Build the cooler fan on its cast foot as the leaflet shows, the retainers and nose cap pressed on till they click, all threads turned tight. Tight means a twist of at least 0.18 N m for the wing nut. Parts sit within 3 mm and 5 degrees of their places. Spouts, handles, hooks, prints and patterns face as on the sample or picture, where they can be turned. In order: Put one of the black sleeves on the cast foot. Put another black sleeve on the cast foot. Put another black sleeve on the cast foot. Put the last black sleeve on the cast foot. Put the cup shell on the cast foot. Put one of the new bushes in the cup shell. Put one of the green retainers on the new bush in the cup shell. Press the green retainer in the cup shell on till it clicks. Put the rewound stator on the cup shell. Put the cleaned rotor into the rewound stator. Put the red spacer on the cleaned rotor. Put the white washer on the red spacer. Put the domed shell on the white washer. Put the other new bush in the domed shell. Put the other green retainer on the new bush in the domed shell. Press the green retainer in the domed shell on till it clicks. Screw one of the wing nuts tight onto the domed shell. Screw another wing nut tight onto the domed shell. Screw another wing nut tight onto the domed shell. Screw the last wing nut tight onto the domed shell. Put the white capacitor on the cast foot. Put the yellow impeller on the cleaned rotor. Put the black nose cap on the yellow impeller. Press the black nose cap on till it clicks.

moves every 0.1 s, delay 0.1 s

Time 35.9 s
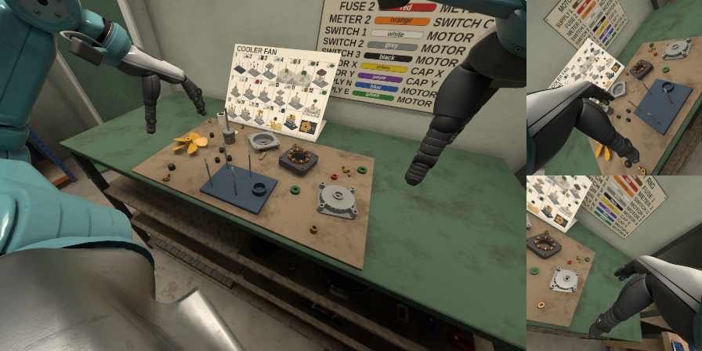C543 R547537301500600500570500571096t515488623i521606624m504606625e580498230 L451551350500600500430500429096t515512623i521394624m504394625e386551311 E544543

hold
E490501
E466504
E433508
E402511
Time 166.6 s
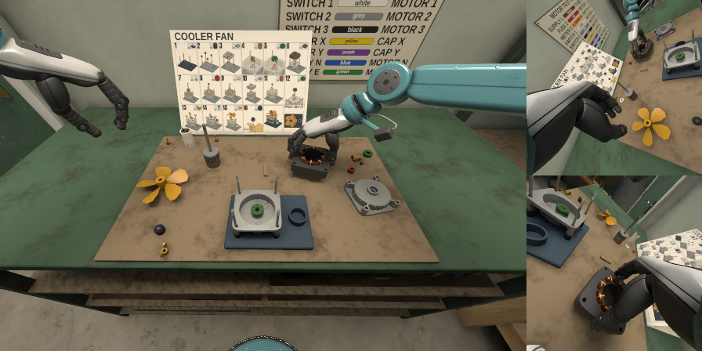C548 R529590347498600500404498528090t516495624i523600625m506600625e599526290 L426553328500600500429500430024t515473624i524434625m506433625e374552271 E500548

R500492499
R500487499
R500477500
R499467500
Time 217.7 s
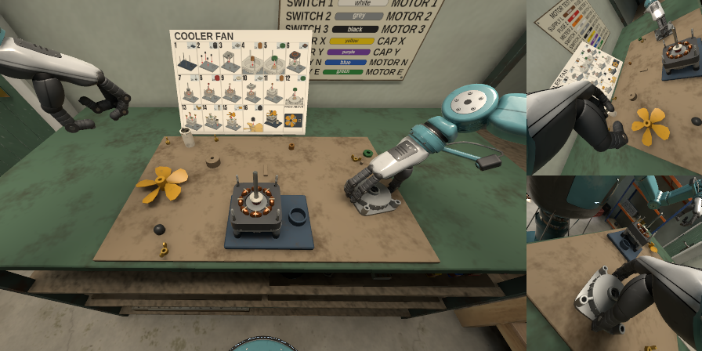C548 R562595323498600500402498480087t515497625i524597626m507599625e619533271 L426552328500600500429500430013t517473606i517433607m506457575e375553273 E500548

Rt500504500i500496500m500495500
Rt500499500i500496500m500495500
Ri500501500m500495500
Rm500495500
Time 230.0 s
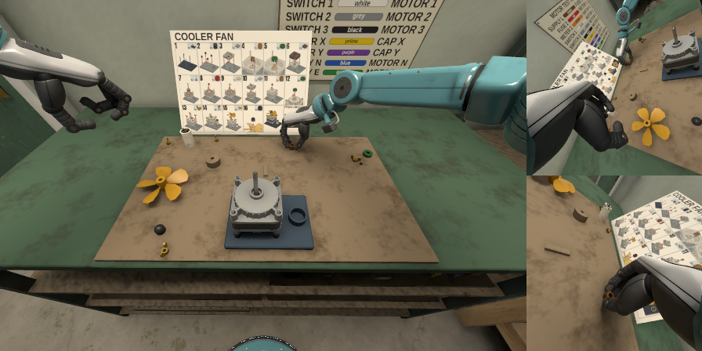C548 R519596369497600502418497557010t515532624i524557625m507558625e581529300 L426553328500600500429500430013t517473606i517433607m506457575e375553273 E500548

hold
hold
R500491500i499495498
R499481499
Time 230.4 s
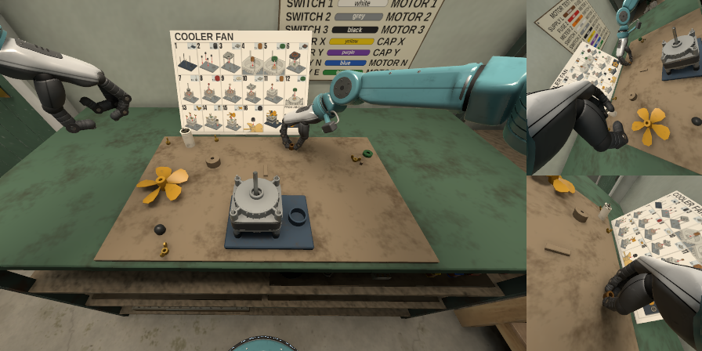C548 R518595369497600502418497557010t515533624i524557626m507558625e581528300 L426553328500600500429500430013t517473606i517433607m506457575e375553273 E500548

R498468494t501508498e502477494
R495459488m499496499e503468490
R491457478
R487462467t501509498
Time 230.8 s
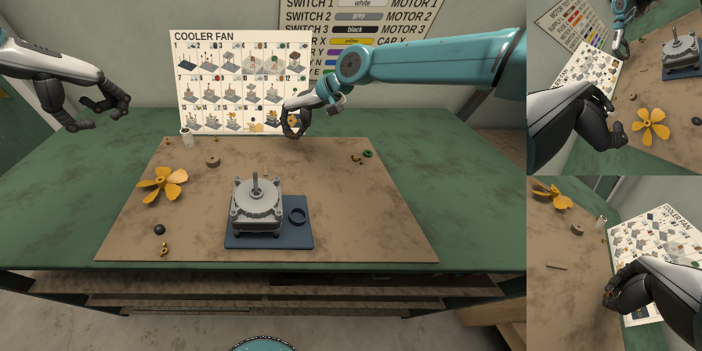C548 R516580364497600502418496558010t515533624i524557625m506558625e582516296 L426552328500600500429500430013t517473606i517433607m506457575e375553273 E500548

R484469458t501510497e510469482
R482476454i499495498m500496498
R481480452
R480481451i499494498e502471480
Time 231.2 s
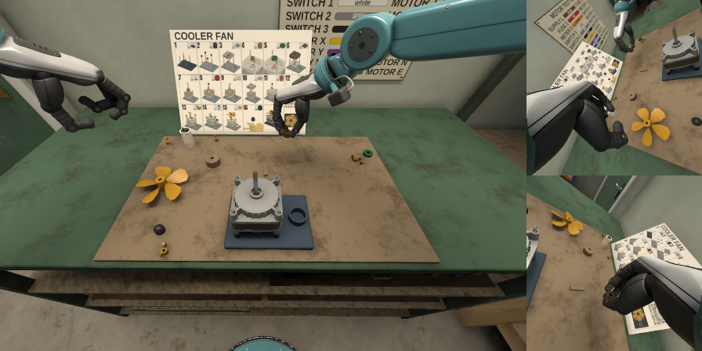C548 R509569346497600502418496558009t515533624i524557625m506558625e585503288 L426552328500600500429500430013t517473606i517433607m506457575e375553273 E500548

R480481451e502477482
R481481451e504485486
R481481451e503488488
R480480452e501488489
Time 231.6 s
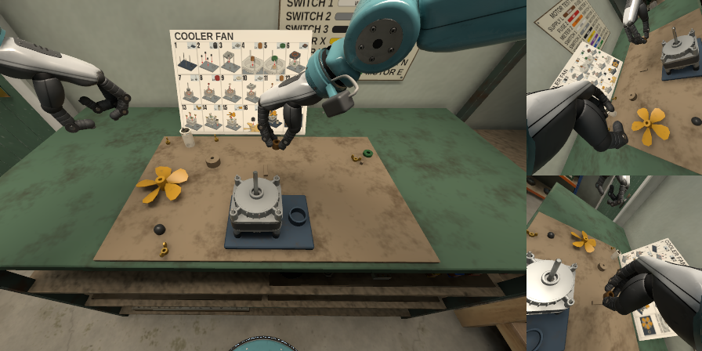C548 R501561325497600502418496557009t515533624i524557625m506558625e586495281 L426552328500600500429500430013t517473606i517433607m506457575e375553273 E500548

R481482455e497488490
R484484460e497492493
R488488470e498495496
R492492480
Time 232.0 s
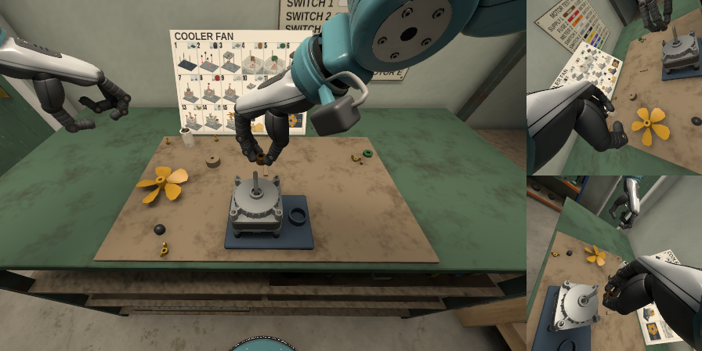C548 R495554309497600502418496558009t515533624i524557625m506558625e585491278 L426552328500600500429500430013t517473606i517433607m506457575e375553273 E500548

R496497490
hold
R500500500
hold
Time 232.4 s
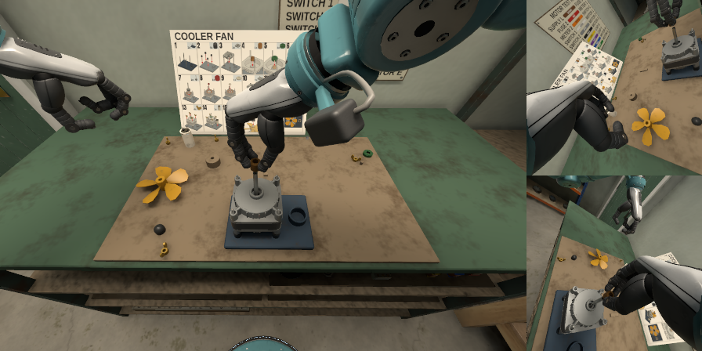C548 R493553306497600502418496558009t515533624i524557625m506558625e585490277 L426552328500600500429500430013t517473606i517433607m506457575e375553273 E500548

hold
hold
R499503500
R499506500
R499508500
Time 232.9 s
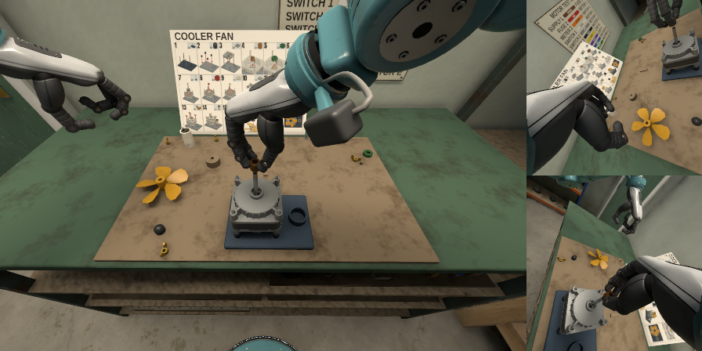C548 R493554306497600502418497558009t515533624i524557625m506558625e584490278 L426552328500600500429500430013t517473606i517433607m506457575e375553273 E500548

R500508500
R500509500
R500511500
R500517500
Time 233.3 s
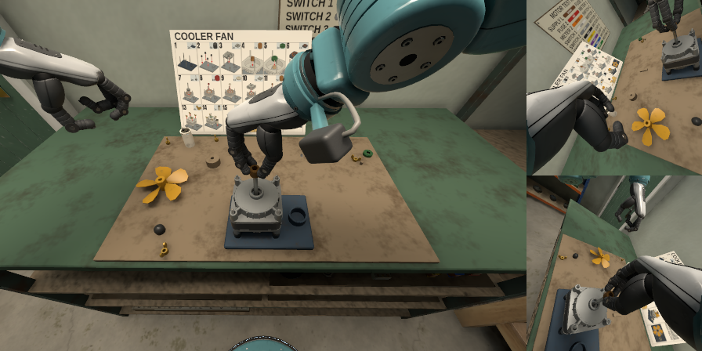C548 R493558306497600502418497558009t515533624i524557625m506558625e584491279 L426552328500600500429500430013t517473606i517433607m506457575e375553273 E500548

R500522500
R500523500e493501505
R500521500
R500515499
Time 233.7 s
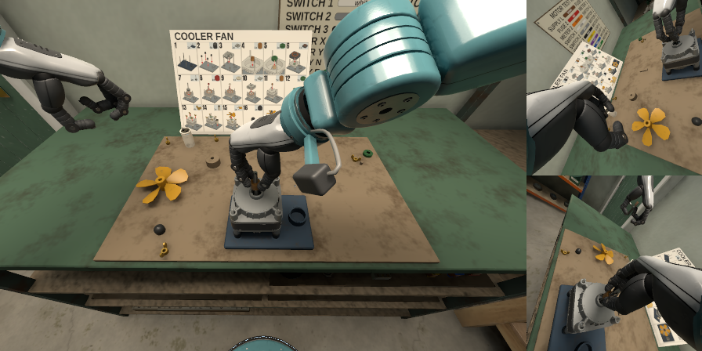C548 R493567306497600502418497557009t515533624i524557625m506558625e581492281 L426553328500600500429500430013t517473606i517433607m506457575e375553273 E500548

R500510500
R500505500
hold
hold
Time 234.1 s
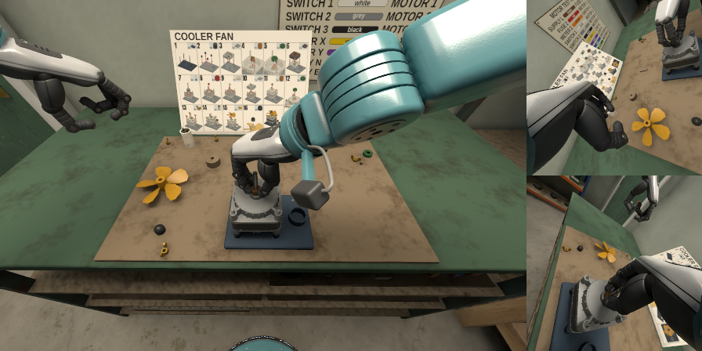C548 R493570306497600502418496557009t515533624i524556625m506558625e581493282 L426553328500600500429500430013t517473606i517433607m506457575e375553273 E500548

R500500500t501514496i498493498m500494498
Rt501516494m500493497
Rt500505499i499497499m500498499
Rt500499500i500501500m500501500
Rt500498500m500502500
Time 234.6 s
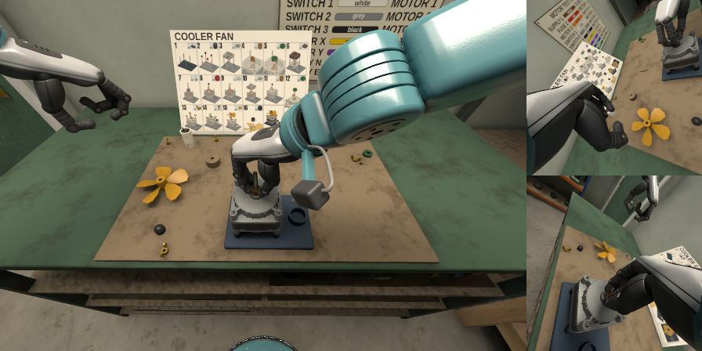C548 R493570306497600502418496558010t515533624i524557626m506558625e581493282 L426553328500600500429500430013t517473606i517433607m506457575e375553273 E500548

Rt500498500i500502500m500502500
Rt500498500i500503500m500503500
Rt500497500i500504499m500504500
hold
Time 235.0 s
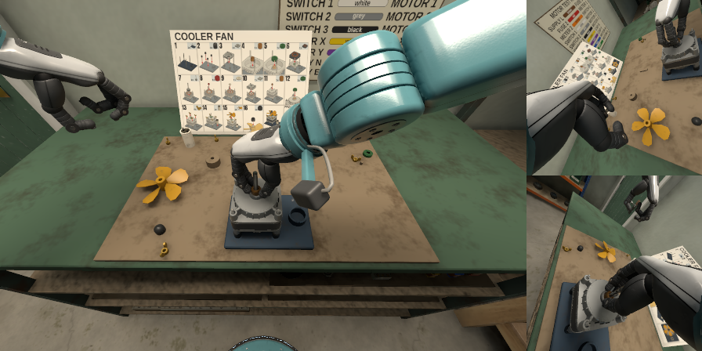C548 R493570306497600502418496558015t515530624i524560626m506561625e581493282 L426553328500600500429500430013t517473606i517433607m506457575e375553273 E500548

Rt500499500i500503500
Ri500503500m500501500
hold
Ri500501500m500501500
hold
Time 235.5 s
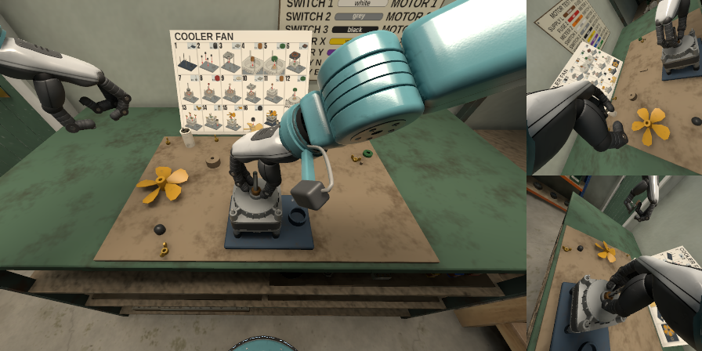C548 R493570306497600502418496558021t515529624i524564625m506564625e581493282 L426553328500600500429500430013t517473606i517433607m506457575e375553273 E500548

hold
R500491500
R500480500
R500466500
R503460502t500497500i500504500m500504500
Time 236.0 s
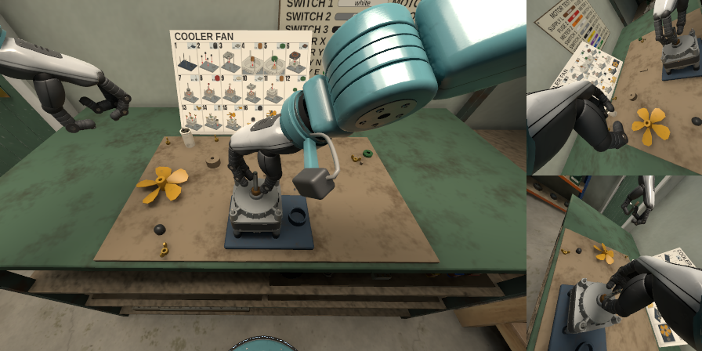C548 R493562306497600502418496558021t515529624i524564625m506564625e583491280 L426553328500600500429500430013t517473606i517433607m506457575e375553273 E500548

R517474512t500492500i500509500m500509500
R533495523t500491500i500509500m500509500e530515496
R543511530499501499500
R544516531
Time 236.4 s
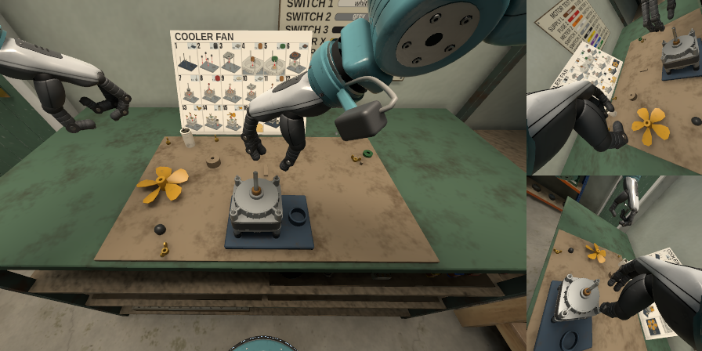C548 R504557314497600502418497558038t515520624i524573625m506573625e594496278 L426553328500600500429500430013t517473606i517433607m506457575e375553273 E500548

R544518531
R545519531500500499500
R545519530e525525494
R544519530500500499500e520523495
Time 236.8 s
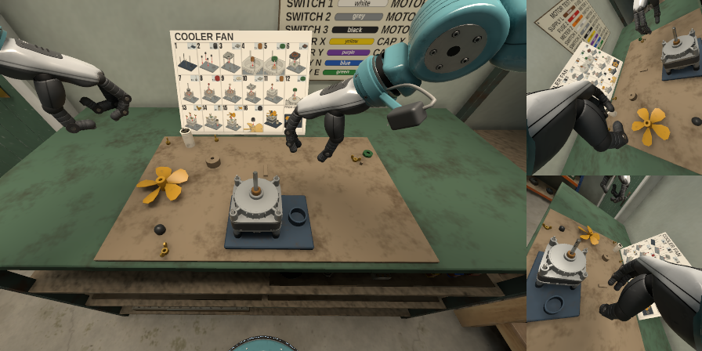C548 R523565327498600501419498558040t515520624i524574625m506574625e606509277 L426553328500600500429500430013t517473606i517433607m506457575e375553273 E500548

R543518531e516523497
R544518531500500499500e514521497
R544518530
R544518530500500499500
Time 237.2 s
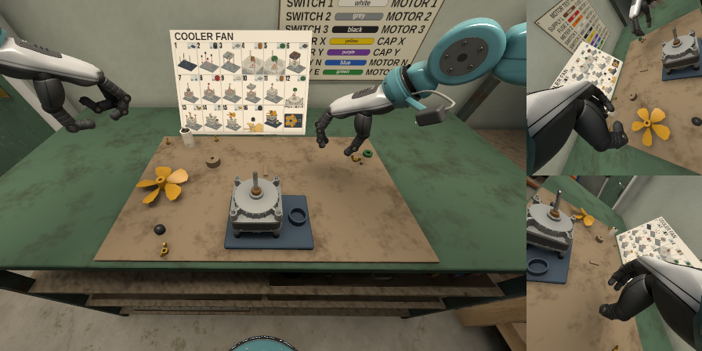C548 R541573340498600501419498558040t515520624i524574625m506574625e612518275 L426553328500600500429500430013t517473606i517433607m506457575e375553273 E500548

R544519531
R544519531500500499500
R544518531500500499500
R543517530500500498500e495514511
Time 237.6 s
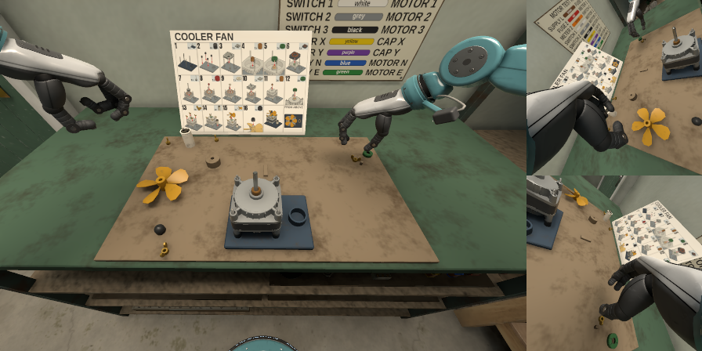C548 R560581352499600500419499558040t515520624i524574625m506574625e613527277 L426553328500600500429500430013t517473606i517433607m506457575e375553273 E500548

R540517529e492512513
R536515526500500499500e491513513
R528511519e492510511
R519508512
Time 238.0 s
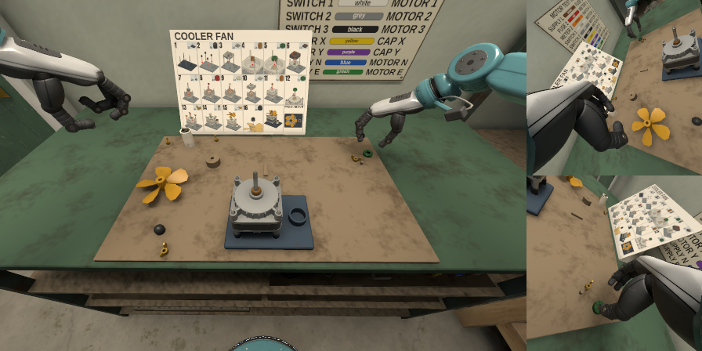C548 R575586362500600499418501558040t515520624i524574625m506574625e610532282 L426552328500600500429500430013t517473606i517433607m506457575e375553273 E500548

R509504506
R503501502
hold
hold
